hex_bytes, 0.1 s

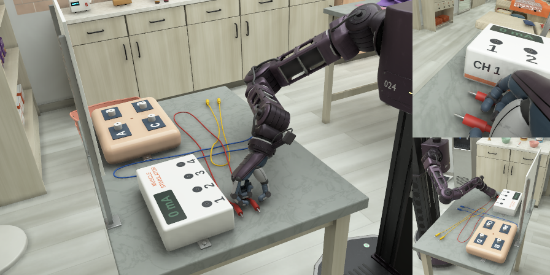R 57 575 701, 15 86 -48, -95 -2 -33, 13, tips 14 21 91, 15 57 91, 5 36 62, -8 34 56, -18 33 50. Base. Camera 582, -4 49 87, 100 9 0

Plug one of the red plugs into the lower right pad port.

7E680582F800800800D6C800800800800800800800800800800800800800800800800800800
